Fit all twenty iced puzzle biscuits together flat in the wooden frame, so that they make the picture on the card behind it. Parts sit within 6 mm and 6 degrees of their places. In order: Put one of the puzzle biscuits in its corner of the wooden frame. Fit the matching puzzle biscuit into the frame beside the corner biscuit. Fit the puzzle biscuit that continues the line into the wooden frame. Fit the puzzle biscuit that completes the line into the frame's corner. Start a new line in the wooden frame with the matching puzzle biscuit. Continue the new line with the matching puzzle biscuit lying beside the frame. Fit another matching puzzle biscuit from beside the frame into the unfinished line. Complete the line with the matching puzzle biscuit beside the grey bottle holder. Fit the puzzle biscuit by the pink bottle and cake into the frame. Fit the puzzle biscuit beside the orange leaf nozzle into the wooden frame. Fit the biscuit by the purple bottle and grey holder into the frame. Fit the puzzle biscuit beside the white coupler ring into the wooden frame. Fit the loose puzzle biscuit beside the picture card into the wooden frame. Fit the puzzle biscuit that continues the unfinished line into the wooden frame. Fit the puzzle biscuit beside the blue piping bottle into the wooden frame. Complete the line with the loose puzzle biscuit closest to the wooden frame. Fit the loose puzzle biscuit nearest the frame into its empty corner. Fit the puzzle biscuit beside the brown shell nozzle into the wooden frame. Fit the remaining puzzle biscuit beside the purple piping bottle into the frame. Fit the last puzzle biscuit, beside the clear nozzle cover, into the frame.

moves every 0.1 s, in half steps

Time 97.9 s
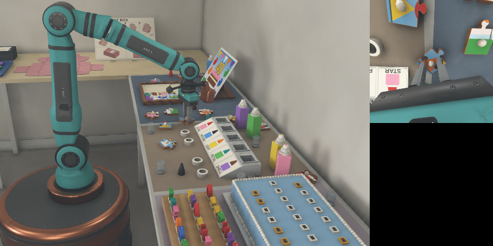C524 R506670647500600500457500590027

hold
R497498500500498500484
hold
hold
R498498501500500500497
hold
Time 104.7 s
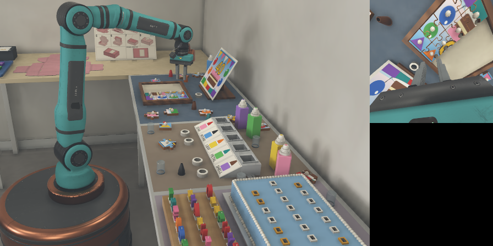C524 R498648724500600500405500532027

R497498500
hold
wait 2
B500499499
B500494490
B499483473
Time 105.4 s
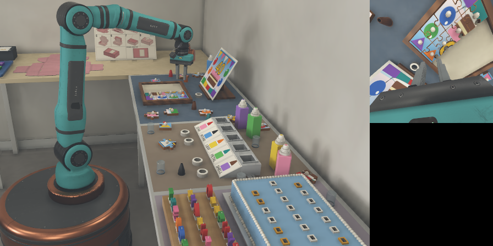C524 R499648723500600500405500532027

B498472455
B498464443
B498461438
B498463442
B498470452
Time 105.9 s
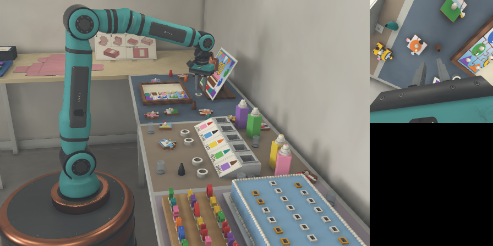C524 R523648679500600500413500550027

B498481469
B499493487
hold
hold
hold
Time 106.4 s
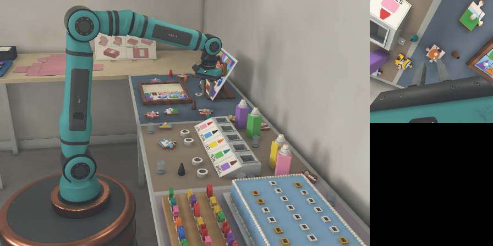C524 R528648666500600500416500555027

hold
hold
R501480494502498499500
R506462485
R519444466503494498500
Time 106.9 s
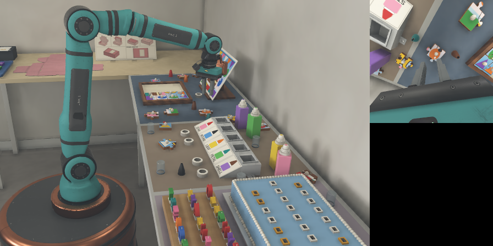C524 R529645665500600500416500554027

R532438446505492496500
R546442421506490495500
R556450404509488496500
R562460392509488496500
R565468390511486494500
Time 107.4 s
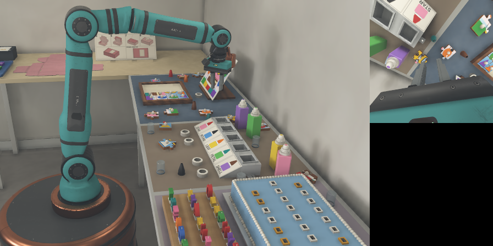C524 R539634649502600506412499548027

R565476387510486493500
R565480387510486493500
R565486387508486494500
R565488387509486496500
R565490387511484494500
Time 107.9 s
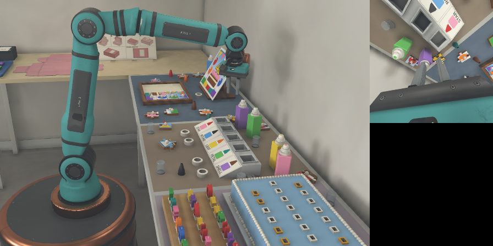C524 R553630624506599515407500538027

R565492387511484494500
R567494388511484494500
R565496390512486496500
R565498390510486497500
R564496388510486497500
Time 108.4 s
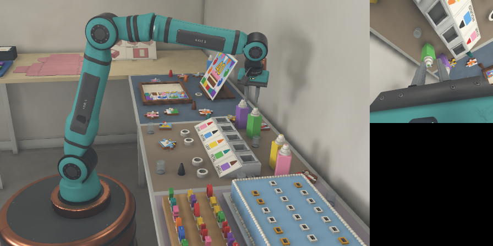C524 R568629600506597525404499527027

R564496388510484497500
R564498388512484496500
R564498388512484496500
R564500388510486497500
R564500388510486497500
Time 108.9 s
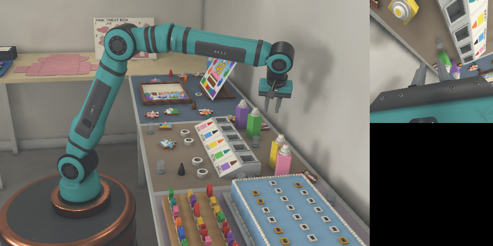C524 R583629575505594534401500515027

R563500391510486497500
R562500389510486497500
R562502389510488500500
R560506393510488500500
R556508401510490500500
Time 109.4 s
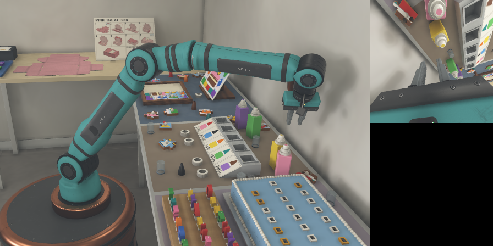C524 R597630550502591542400500505027

R548508417507490500500
R539508431504494499500
R529510451504494499500
R519512466
R508508481
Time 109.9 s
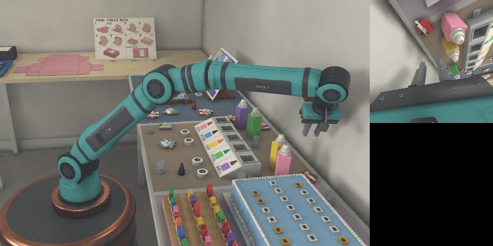C524 R606633535500589546400500499027

hold
R497498500
hold
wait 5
R498496504
hold
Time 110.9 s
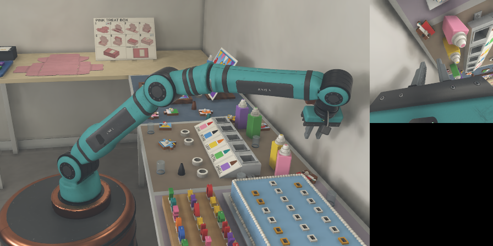C524 R607634534500589546400500499027

hold
R496496501
R496496501
hold
R497492502
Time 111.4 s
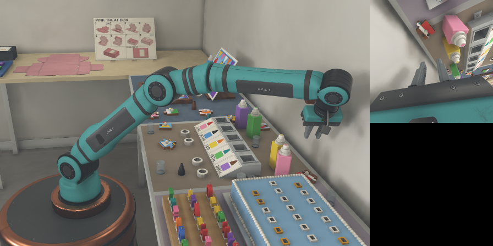C524 R606634534500589546400500499027

R500478503500496500500
R501470502500492500500
R503504500500488500500
R502554499500486500500
R500592500500488500500
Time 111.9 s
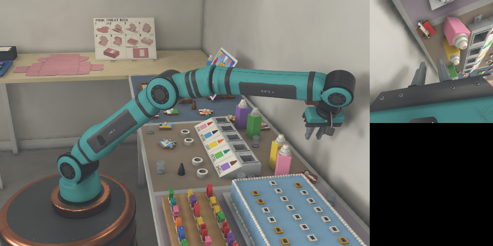C524 R607637534496589546400500492027

R498604501
R498596501
R497584500
R497564500
R497546500
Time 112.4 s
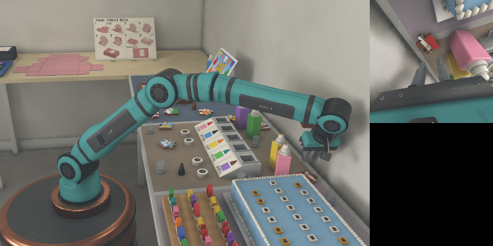C524 R607656534495589546401500490027

R497524502
hold
hold
hold
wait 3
R497506500
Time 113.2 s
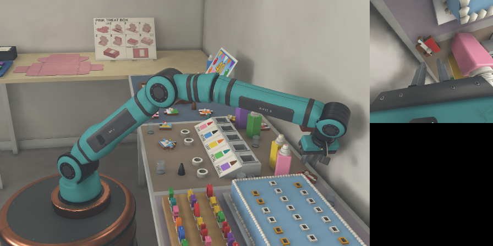C524 R607659535495589546400500490027

R500516500
R500526500
R500532500
R498532501
R497528500
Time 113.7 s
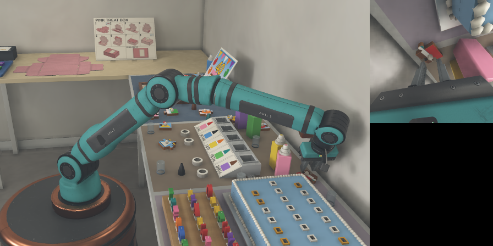C524 R608665534495589546400500490027

R498522501
R498514501
R498506501
hold
R497498500
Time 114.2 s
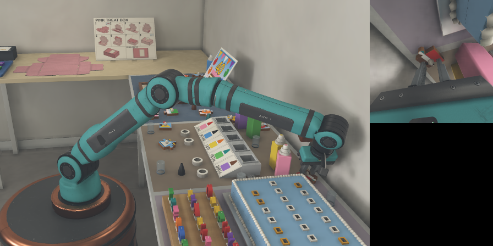C524 R608668534495589546400500490027

R496498501500500500483
hold
hold
R498496501
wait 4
R498474501
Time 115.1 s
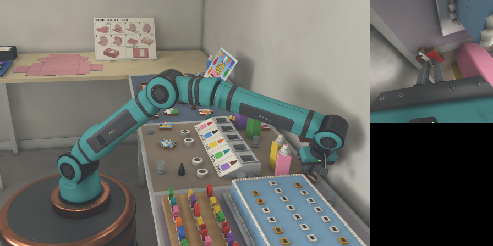C524 R608669534495589546400500490012

R498450501
R497414502
R494390505
R486372515500502500500
R476364528500504500500
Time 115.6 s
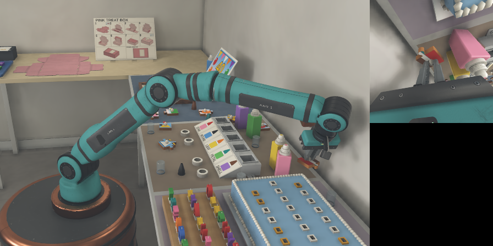C524 R607651535495589546400500490012

R460370550
R445382571500504500500
R431406591500504500500
R419432605500504500500
R412458613500504500500
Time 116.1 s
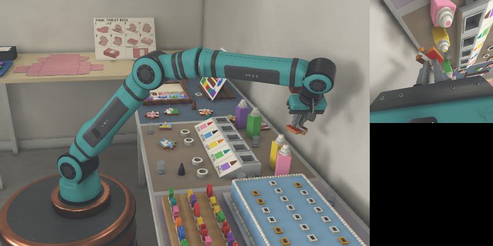C524 R596628550497589546400500494012

R407474616500504500500
R407486619500504500500
R405492618500504500500
R407496619500504500500
R405496618500506500500
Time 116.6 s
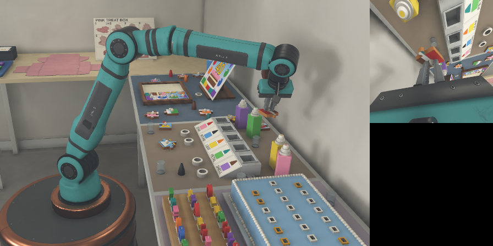C524 R576626576498589546400500497012

R407496619
R405496618500504500500
R407496619500504500500
R407496619502506499500
R407496619502506499500
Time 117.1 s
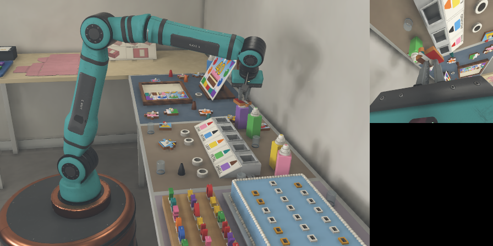C524 R556626602500589546400500501012

R405496618
R407498619500504500500
R407498619500504500500
R407496619500506500500
R405496618
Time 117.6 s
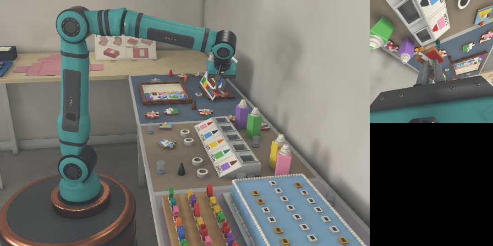C524 R536626628502589546400500504012

R405496618500506500500
R407496619
R407496619503506500500
R407496619
R407498619503506500500
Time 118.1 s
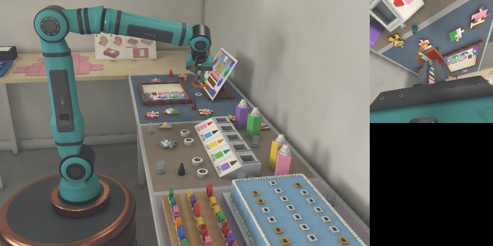C524 R516626654504589546400500509012

R407498619
R408496618500504500500
R408496618500504500500
R408496618500506500500
R407496619
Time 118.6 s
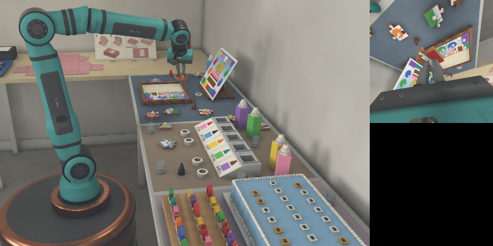C524 R495626679506589545401500512012

R407496619503504500500
R407498619503504500500
R407500619503504500500
R408504618503504500500
R410516617503504500500
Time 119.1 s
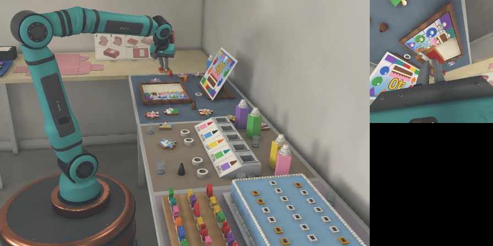C524 R475626705507589545401500516012

R412532613503504500500
R419558605500504500500
R428582594
R443600575501504502500
R459610553
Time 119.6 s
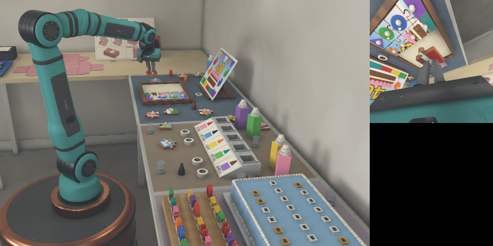C524 R459640727509589544402500519012

R477606529
R488594514502502499500
R495574504
R497554500
R499530498
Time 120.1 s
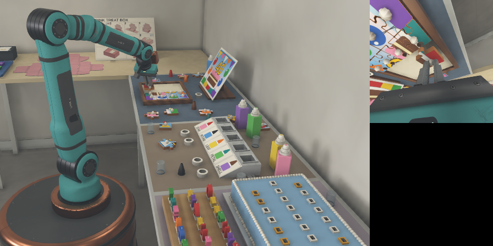C524 R455660731510589545402500521012

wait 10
R500498497
hold
hold
hold
hold
R499498496
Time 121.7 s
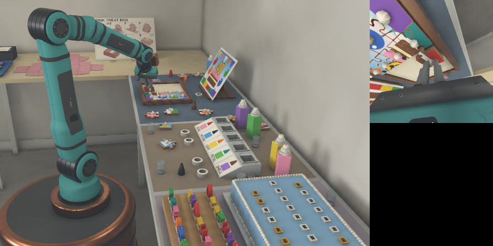C524 R456662731510589545402500521012

R498500494501498502500
R498504494
R498508497
R499510498
R499510498
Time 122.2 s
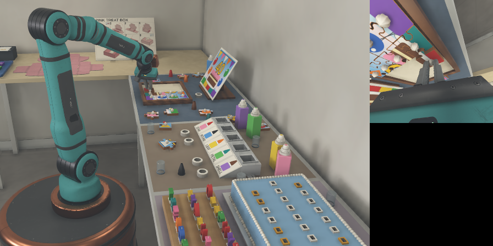C524 R456663731509589546402499520012

R499510498
R499508498
R499506498
R499504498
hold
hold
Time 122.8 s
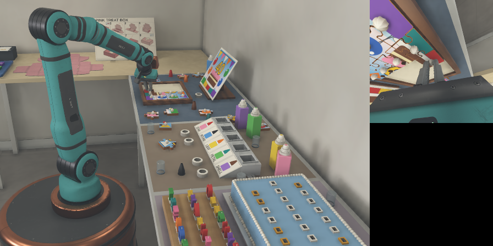C524 R456665730509589546402499520012

R499498498
hold
hold
hold
R499498498500500500515
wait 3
R499490498
R500474500
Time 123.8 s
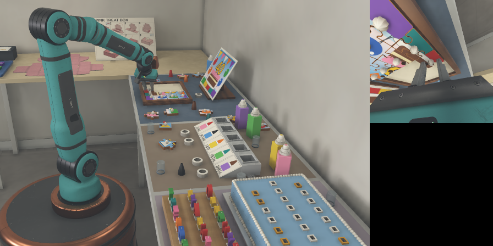C524 R456665730509589546402499520027

R506458508497500500500
R517448530493498500500
R530450557490496503500
R546462585487494502500
R555474601484492502500
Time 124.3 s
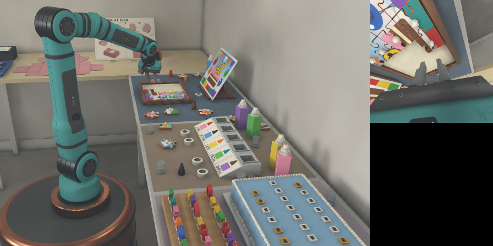C524 R460656739507591541402499518027

R559484610481490502500
R559488610480490503500
R561492612480492503500
R561494609481492502500
R561498609481492502500
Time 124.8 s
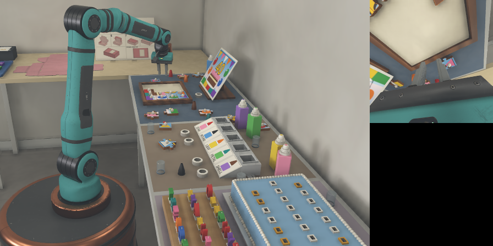C524 R474654763503596527401500511027

R561498609481490502500
R562500611480490503500
R562500611480490500500
R561502609480492500500
R561502606483492500500
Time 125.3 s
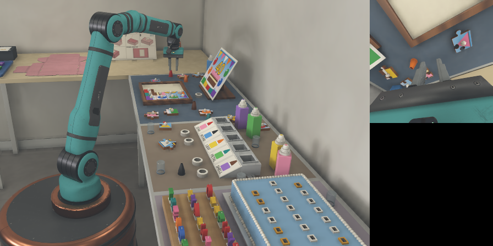C524 R487654788500599511400500504027

R558504601483492500500
R554506592486494501500
R544510577489494498500
R533514558492496499500
R519522533
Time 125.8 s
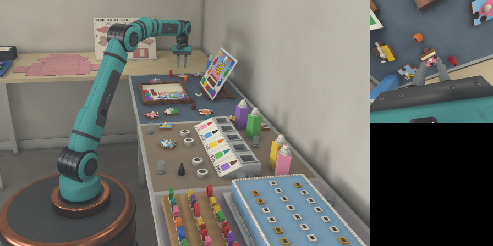C524 R499657807500600500400500499027

R508524514
hold
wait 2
R499498498
hold
hold
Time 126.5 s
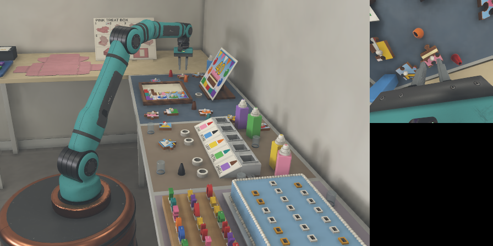C524 R500660809500600500400500499027

hold
R497504500
R496514501
R497526502
R498532501
R499530498
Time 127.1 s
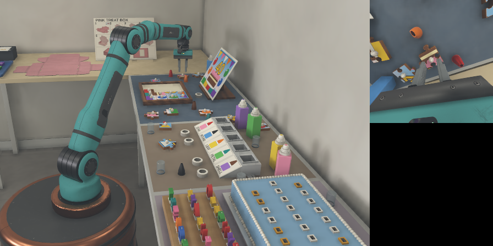C524 R500664810500600499400500499027

R499528498
R498520497
R499514498
hold
R499500498
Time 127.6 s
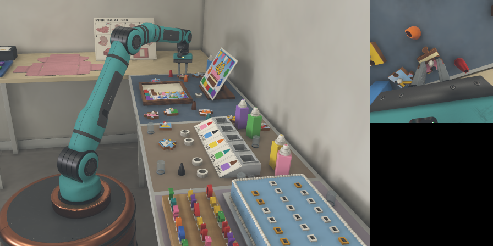C524 R499669810500600499400500499027

hold
R499498498500500500483
hold
hold
hold
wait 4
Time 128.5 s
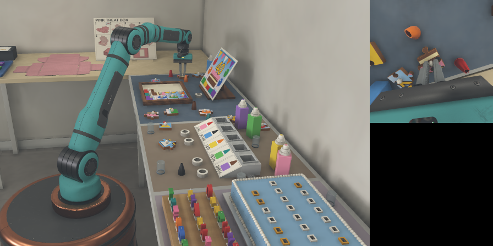C524 R499670810500600499400500499012

R498476497
R498454497
R497426492502504499500
R492414483502510499500
R485424459500524500500
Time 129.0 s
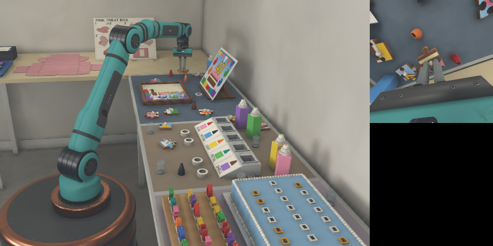C524 R499658809500600500400500502012

R474444435500536500500
R469464418500544500500
R466478413500546500500
R468486417500548500500
R468490419500548500500
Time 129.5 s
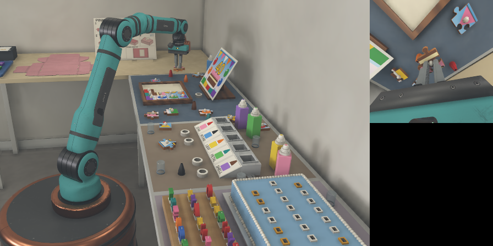C524 R492652792500600500406500535012

R469492421500548500500
R470492423500546500500
R471494424500546500500
R472494426500546500500
R470496425500548500500
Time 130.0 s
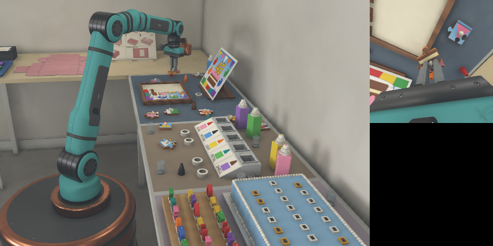C524 R486651776500600500425500566012

R471496427500548500500
R470496425498548501500
R471496427498546501500
R470498425500546500500
R470498425500546500500
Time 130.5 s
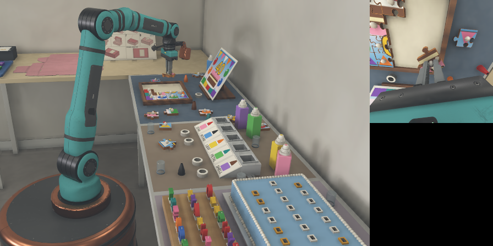C524 R480652760500600500453500588012

R470500423500548500500
R470502423500548500500
R470504420500546500500
R469504418500546500500
R469510418498544501500
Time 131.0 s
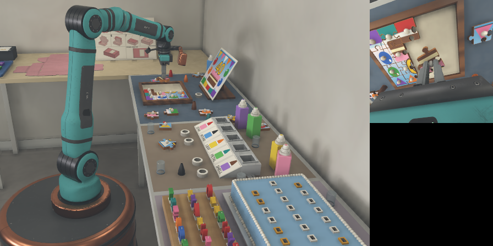C524 R473653743499600500487499599012

R468516424498542501500
R474526437499536498500
R481532452499528498500
R489538471500516500500
R494536485
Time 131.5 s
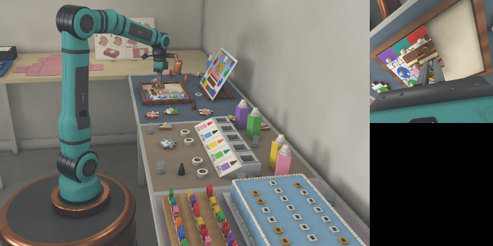C524 R469660732500600500510500600012

R498524494500502500500
hold
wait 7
R499498498
R499500498
R499504498
